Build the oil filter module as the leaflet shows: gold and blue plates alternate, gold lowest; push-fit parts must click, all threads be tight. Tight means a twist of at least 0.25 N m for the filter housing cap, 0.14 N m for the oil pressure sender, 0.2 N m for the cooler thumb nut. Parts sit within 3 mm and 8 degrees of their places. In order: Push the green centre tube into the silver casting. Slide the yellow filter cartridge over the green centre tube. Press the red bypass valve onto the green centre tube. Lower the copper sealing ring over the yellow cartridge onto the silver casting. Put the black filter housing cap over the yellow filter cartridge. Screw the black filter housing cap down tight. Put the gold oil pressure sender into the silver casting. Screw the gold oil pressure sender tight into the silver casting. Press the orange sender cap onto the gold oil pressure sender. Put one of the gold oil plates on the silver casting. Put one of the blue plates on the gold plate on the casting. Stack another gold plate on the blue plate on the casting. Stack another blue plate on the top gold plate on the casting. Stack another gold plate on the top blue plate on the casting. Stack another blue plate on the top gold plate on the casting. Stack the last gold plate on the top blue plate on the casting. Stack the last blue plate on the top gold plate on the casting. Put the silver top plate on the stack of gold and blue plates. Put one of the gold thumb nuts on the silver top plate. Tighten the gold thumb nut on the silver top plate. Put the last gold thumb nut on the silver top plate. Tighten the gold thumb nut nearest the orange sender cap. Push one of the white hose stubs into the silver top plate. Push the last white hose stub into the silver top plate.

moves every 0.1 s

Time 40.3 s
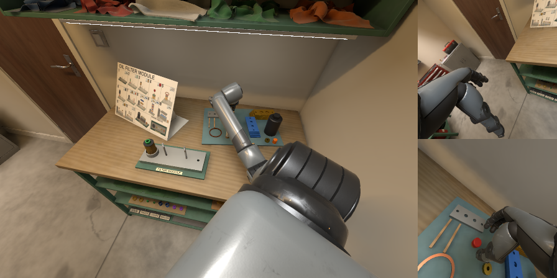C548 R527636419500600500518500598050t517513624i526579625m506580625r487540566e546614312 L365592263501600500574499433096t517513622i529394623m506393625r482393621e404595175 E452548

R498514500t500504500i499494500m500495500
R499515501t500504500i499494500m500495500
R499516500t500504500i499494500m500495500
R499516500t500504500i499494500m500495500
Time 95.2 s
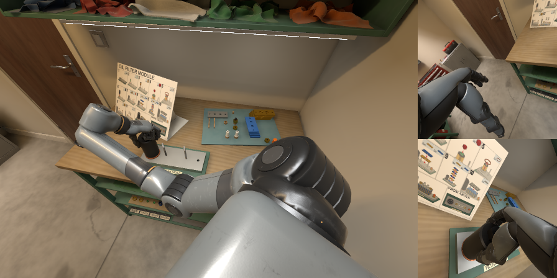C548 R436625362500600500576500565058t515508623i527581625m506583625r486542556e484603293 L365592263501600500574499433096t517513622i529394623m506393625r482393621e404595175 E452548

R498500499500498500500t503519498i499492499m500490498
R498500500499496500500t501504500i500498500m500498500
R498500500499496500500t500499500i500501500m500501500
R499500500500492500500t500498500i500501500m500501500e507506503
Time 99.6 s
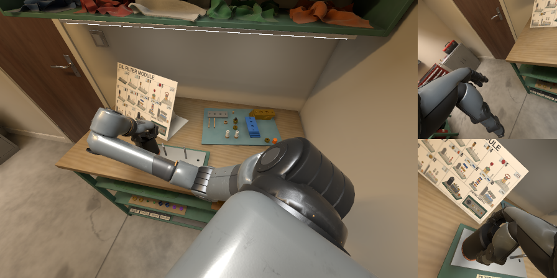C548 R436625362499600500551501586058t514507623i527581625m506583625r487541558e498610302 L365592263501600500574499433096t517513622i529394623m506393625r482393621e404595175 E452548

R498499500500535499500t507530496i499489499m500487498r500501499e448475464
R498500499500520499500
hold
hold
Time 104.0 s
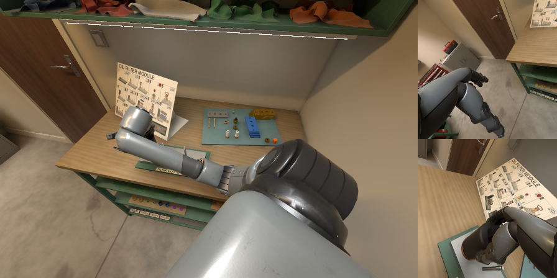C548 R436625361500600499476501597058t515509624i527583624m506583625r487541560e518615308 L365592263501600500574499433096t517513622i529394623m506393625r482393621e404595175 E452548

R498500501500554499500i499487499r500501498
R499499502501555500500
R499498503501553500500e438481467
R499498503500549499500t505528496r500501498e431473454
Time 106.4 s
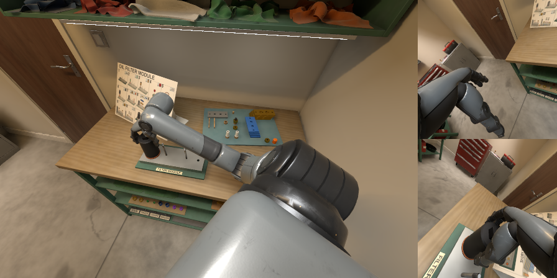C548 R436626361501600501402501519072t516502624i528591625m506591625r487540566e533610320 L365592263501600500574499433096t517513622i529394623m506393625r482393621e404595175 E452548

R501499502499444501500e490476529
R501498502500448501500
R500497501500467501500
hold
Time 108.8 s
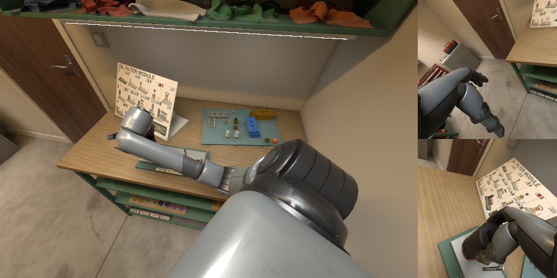C548 R436625362499600499476501597058t516509624i527582625m506583624r487541559e518615308 L365592263501600500574499433096t517513622i529394623m506393625r482393621e404595175 E452548

R498500500500555499500
R499500502500554499500
R499498503500551499500i499487499r500501499e439482470
R499498502500548499500e433475455
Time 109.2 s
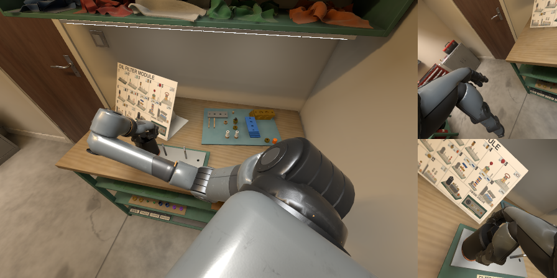C548 R436625362499600500553500585058t515507623i527580625m506582624r487542557e497609302 L365592263501600500574499433096t517513622i529394623m506393625r482393621e404595175 E452548

R498500499500534499500t506529496i499490499m500489498r500501499e450475466
R498500498500515499500
hold
hold
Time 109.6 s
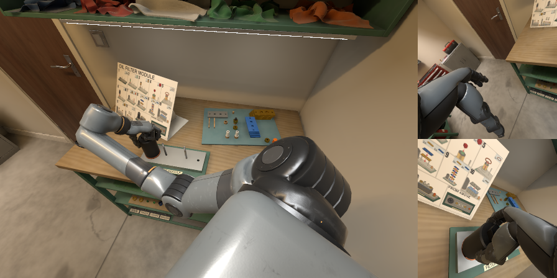C548 R436625362500600500576500565058t517509623i527582625m506583624r486543556e484603293 L365592263501600500574499433096t517513622i529394623m506393625r482393621e404595175 E452548

R498500501500499500500t504526497
R498500501500498500500t502513499i499494499m500494499
R498500500500497500500t500499500i500500501m500499500
R498500501500496500500i500501500m500501500
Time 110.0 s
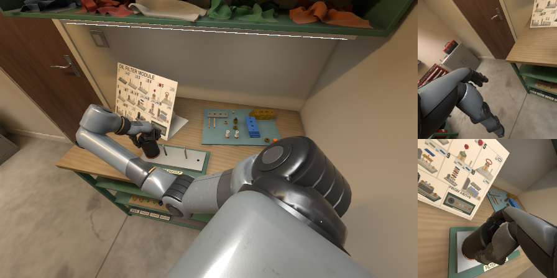C548 R436625362501600501575499566059t517508623i527583625m506584625r486543556e485603293 L365592263501600500574499433096t517513622i529394623m506393625r482393621e404595175 E452548

R498500501499493500500t500498500i500501500m500501500e508505505
R498499501499475501500t500498500i500502500m500502500e528518514
R499499500500455501500t500497500i500503500m500502500e550527522
R500501498500446500500t500494500i501506500m500507500r500499502e556526519
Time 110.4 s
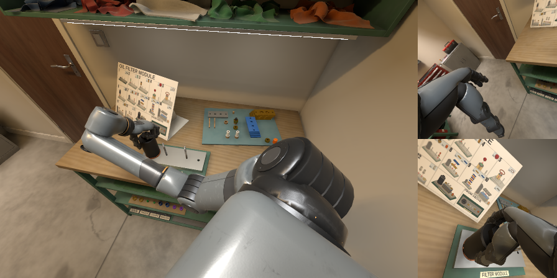C548 R436625362500600501547499588065t516505623i527586625m506587625r486543556e497610298 L365592263501600500574499433096t517513622i529394623m506393625r482393621e405595176 E452548

R501501498500444499500t500496500m500505500r500497507e554519519
R501500499500444500500t500498500m500502500e557511526 L500500501
R501500498499444500500t500501500r500499506
R501500498499444500500r500500505e545500520
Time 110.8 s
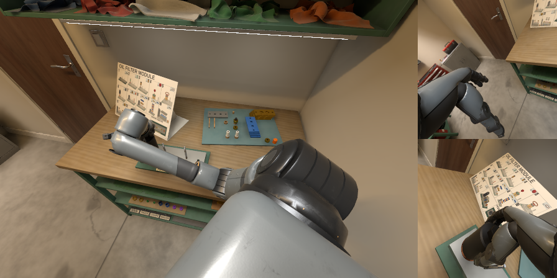C548 R436626362501600501476499597073t516501623i528590625m506591625r487540562e520616307 L365592263501600500574499433096t517513622i529394623m506393625r482393621e404595175 E452548

R501499499500444501500 L501500500
R501498499500444501500
R501499500500445501500 L500500500
R501499501499445501500
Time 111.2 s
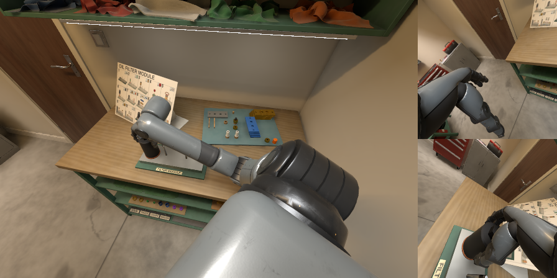C548 R436626361501600501408501539072t516502623i528591625m506591625r487540567e533612317 L365592263501600500574499433096t517513622i529394623m506393625r482393621e404595175 E452548

R501499502499444501500
R501499502499444501500e490475529
R501498502499449501500r500501500
R500498501499467501500
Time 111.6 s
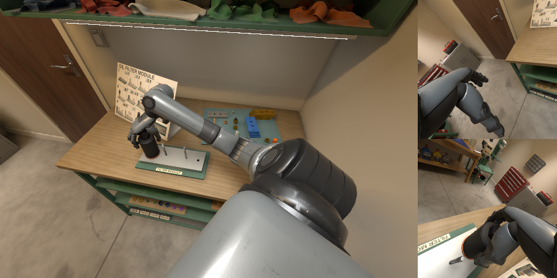C548 R437626361500600500408500460072t516502623i528591625m506591625r487540567e530602329 L365592263501600500574499433096t517513622i529394623m506393625r482393621e404595175 E452548

hold
R500499500500498500500
hold
Rt500503500i500498500m500497500
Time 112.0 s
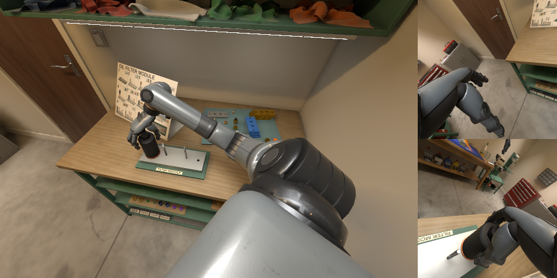C548 R437625361500600500413500451072t516502623i528591625m506591625r487541566e528600331 L365592263501600500574499433096t517513622i529394623m506393625r482393621e404595175 E452548

R500500501500502500500t500506500i500496500m500495500
R500499500500503500500i500496500m500495500
R500499500500503500500t500505500i500496500m500495500
R500499500500503500500t501500500i500496500m500495500
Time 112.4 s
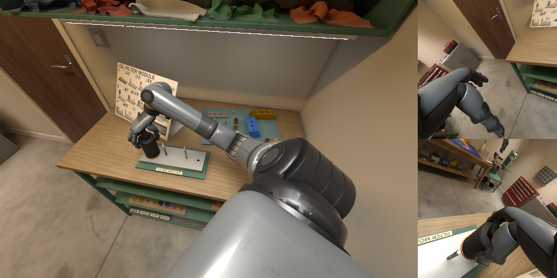C548 R437625361500600500411500454063t516507623i527586625m506586625r487541566e529600330 L365592263501600500574499433096t517513622i529394623m506393625r482393621e404595175 E452548

R500500499500503500500i500495500m500499500
R500500499500507500500i500495500
R500500500500525500500t500501500i500501500
R500500500500544500500t500512500i500497500m500495499r500500499e515521478
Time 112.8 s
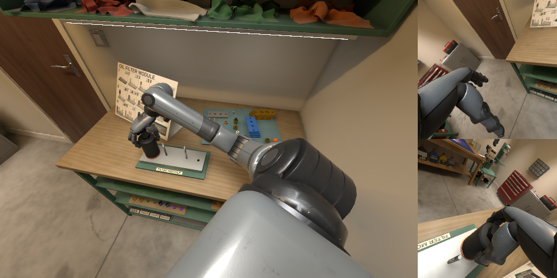C548 R437625361500600500404500470062t517506623i527583625m506585625r487541566e532603328 L365592263501600500574499433096t517513622i529394623m506393625r482393621e405595175 E452548

R500500499500553500500t501522498i499492499m500490498r500500497
R499500499500555500500t502528497i499486499m500486498
R498500500500555500500r500500497
R498500500501555500500t503527496i499484498m500484497r500500497e480517473
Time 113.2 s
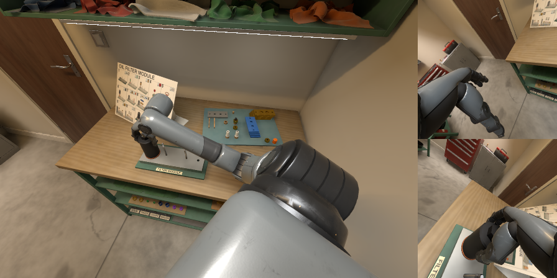C548 R436626361500600499412500548058t516509624i527583625m506584625r487541563e533612317 L365592263501600500574499433096t517513622i529394623m506393625r482393621e404595175 E452548

R498500500501555500500m500485497
R498500500500555500500r500500497
R499500501500555499500
R499500500500555499500r500501497e460492497
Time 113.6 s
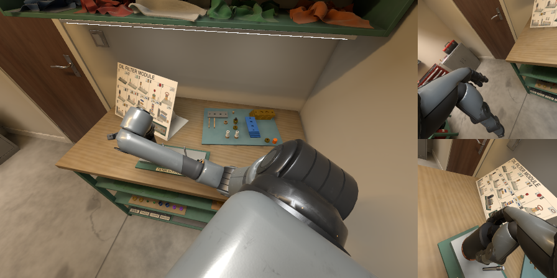C548 R436626361500600499476500597058t516509624i527582625m506583625r487541560e518615308 L365592263501600500574499433096t517513622i529394623m506393625r482393621e404595175 E452548

R499500500500554499500e459486502
R499499502500554499500e450485490 L500500500
R499498503500552500500t504529496i499486499r500501498e437483466
R499498502500548500500e433475455
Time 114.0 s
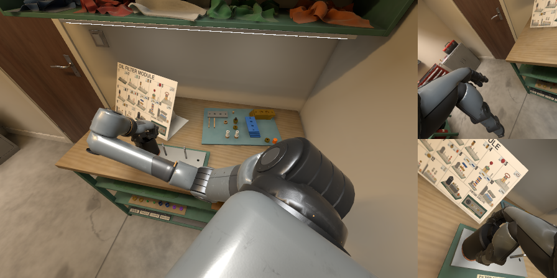C548 R436625362499600500553501585058t514507623i527580625m506582625r487542557e497609302 L365592263501600500574499433096t517513622i529394623m506393625r482393621e404595175 E452548

R498500499500534498500e450474467
R498500498500514498500
hold
R499500500
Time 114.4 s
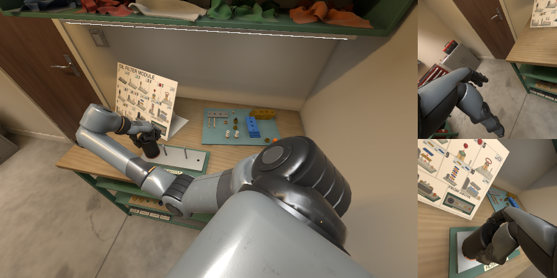C548 R436625362500600500576500565058t515508624i527582625m506583625r486543556e485603293 L365592263501600500574499433096t517513622i529394623m506393625r482393621e404595175 E452548

Rt505527496i499487498m500487497
R498500500500499500500t502513499i499494499m500494499
R498500500500498500500t499500500i500499500m500499500
R499500500500497500500t500499500i500501500m500501500
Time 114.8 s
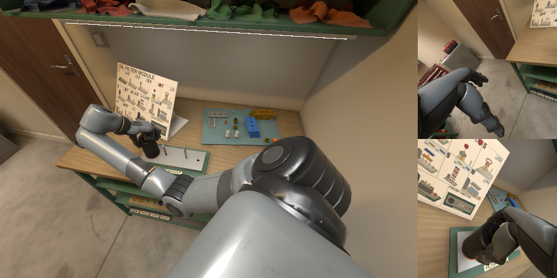C548 R436625362500600500575500566059t515508623i527583625m506584625r486543556e485603293 L365592263501600500574499433096t517513622i529394623m506393625r482393621e404595175 E452548

R499500500500496500500t500498500i500501500m500501500e504503503
R499500500500483500500t500498500i500502500m500502500e519512509
R499499501500463500500t500497500i500503500m500503500e541524519
R500500499500450500500t501495500i501506500m500506500r500499504e553527521
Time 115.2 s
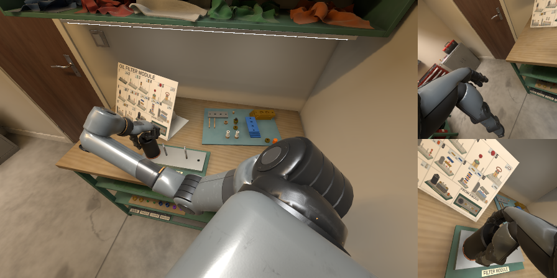C548 R436625362500600501554499584065t515505623i527586625m506587625r486543556e494609297 L365592263501600500574499433096t517513622i529394623m506393625r482393621e405595175 E452548

R501501497499446500500m500505500r500498506e552522516
R501500498499446500500t501498500m500502500e556514524 L501499501
R501500499500446500500t501500500r500499507e555507527
R501500499500446500500
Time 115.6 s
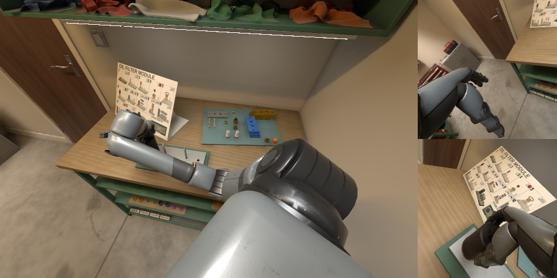C548 R436626362501600501477500597073t516502624i528590625m506591625r487540563e517615307 L365592263501600500574499433096t517513622i529394623m506393625r482393621e404595176 E452548

R501499499499446501500
R502499499499446501500
R501499499500446501500 L500500499
R501498501500446501500
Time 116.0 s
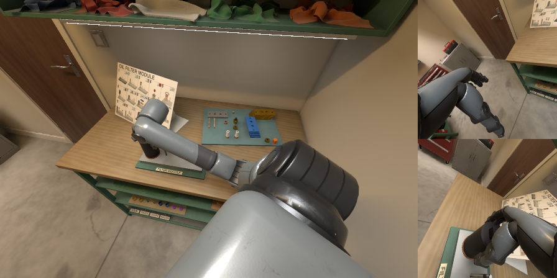C548 R436626361501600500419501559072t517502624i528590625m506591625r487540566e531613315 L365592263501600500574499433096t517513622i529394623m506393625r482393621e404595175 E452548

R501499502499447501500
R500498502499461501500
R500498501500482501500
hold
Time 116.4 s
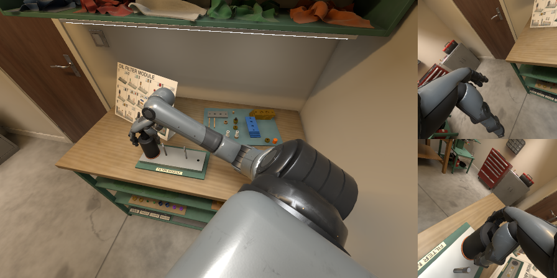C548 R436626361500600501400500497072t517502624i528590625m506591625r487540567e534607323 L365592263501600500574499433096t517513622i529394623m506393625r482393621e404595175 E452548

hold
hold
hold
R500500502499502500500t500504500i500497500m500497500 L500500500
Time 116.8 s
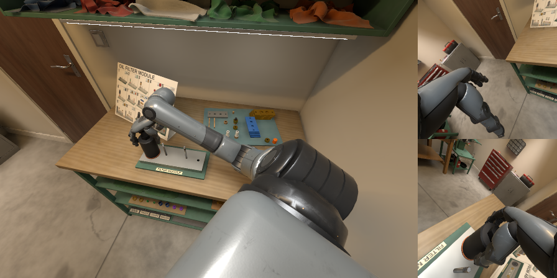C548 R436626361500600501400500497072t517502624i528590625m506591625r487540567e534607324 L365592263501600500574499433096t517513622i529394623m506393625r482393621e404595175 E452548

R500500501499503500500t500505500i500495500m500495500
R500499500500503500500t500505500m500495500
R500500500500503500500t500505500i500495500m500495500
R500500500500503500500t500505500i500495500m500495500
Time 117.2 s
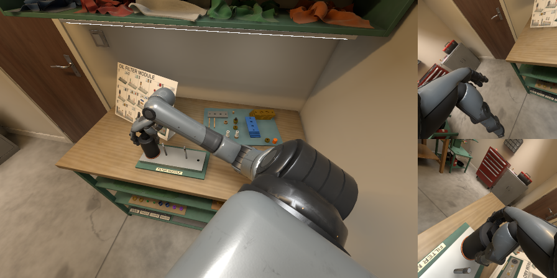C548 R436625361500600500400500501062t516507623i527585625m506586625r487540567e534607323 L365592263501600500574499433096t517513622i529394623m506393625r482393621e404595175 E452548

R500500500500507500500t501500500i500495500m500495500
R500500500500524500500t501505500i500498500m500498499
R500500500500541500500t501516500i500494500m500494499r500500498
R500500499500550500500t501526497i499489499m500489498r500500497
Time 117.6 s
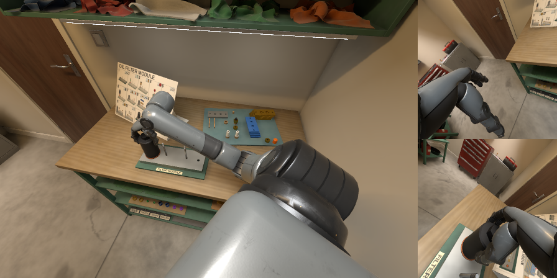C548 R436626361500600500403500526060t517507623i527583625m506584625r487540566e534611318 L365592263501600500574499433096t517513622i529394623m506393625r482393621e404595175 E452548

R499500500500552500500t502528497i499487499m500487498r500500497
R498500501500552500500t502527496i499485498m500485497r500500497
R498500501501549500500t503527496r500500497
R499500500501531500500r500500497
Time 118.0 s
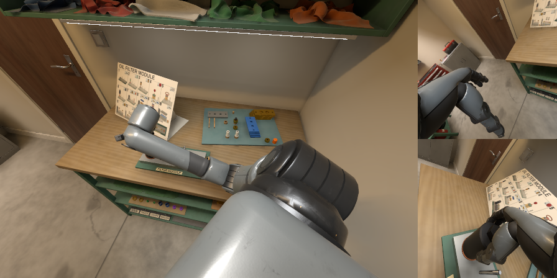C548 R436626361499600500455500589058t514509623i527582625m506584625r487540562e523615310 L365592263501600500574499433096t517513622i529394623m506393625r482393621e404595175 E452548

Rt506528496i499487499r500500497
R501499501500503499500
Rt510528496r500501497
hold
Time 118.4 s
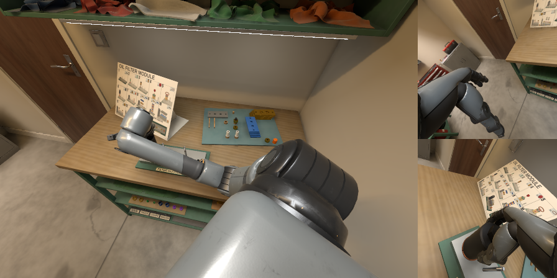C548 R436626361500600500464500593058t512509623i527582625m506584625r487541559e521615309 L365592263501600500574499433096t517513622i529394623m506393625r482393621e404595175 E452548

R501499501500504500500 L500500501
R501500501500521500500t509528496r500501499
R501500501500538500500e474493499
R500500502500547500500
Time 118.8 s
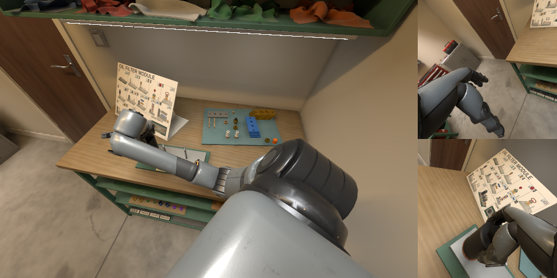C548 R436626361500600500490500599058t510509623i527583625m506584625r487542557e516614308 L365592263501600500574499433096t517513622i529394623m506393625r482393621e404595175 E452548

R501500502500546500500t513528496r500501500e462489497
R498499500500529500500t517529497m500489498
R494499500t520529496i498486498 L498501500
R493499501500504500500 L498501500
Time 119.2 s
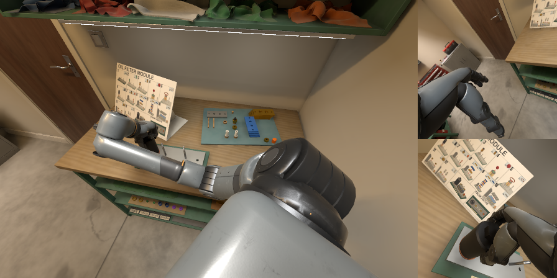C548 R437626362500600500531500595055t507510623i527582625m506579624r486543557e506612307 L365592263501600500574500433096t517513622i529394623m506393625r482393621e403595176 E452548

R493499500t522529496i498486498m499492498 L498501499
R493499501
R493499501500503500500
R493499502500515501500e480493494
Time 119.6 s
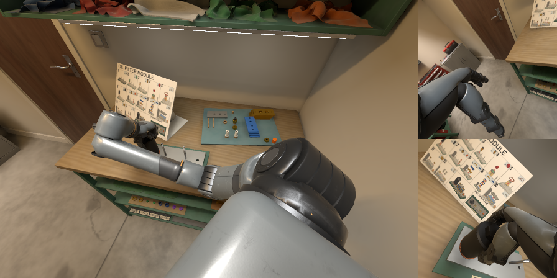C548 R436626362501600500533500594056t512510623i527583625m506581624r486543557e505611307 L365591263501600500574500433096t517513622i529394623m506393625r482393621e403595175 E452548

R493498504500529501500e459488475
R495499504500536501500t518529495i498485498m499490498e446482463 L497502501
R497500502500535500500t503529496i499488499m500488498e449476466
R500500499500523499500t495528496m500486497e468481480 L500500502
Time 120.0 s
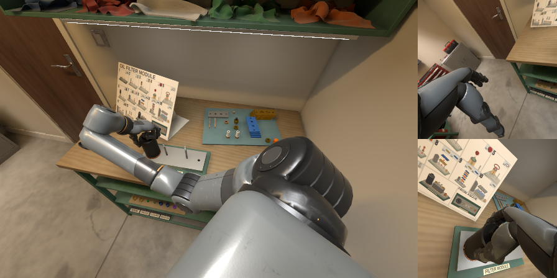C548 R436625363499600500570501571056t519510623i527581624m506585624r486543557e488605295 L366592263501600500574499433096t517513622i529394623m506393625r482393621e405595175 E452548

R503500497 L503498502
hold
hold
Rt499521497i500493499m500488498
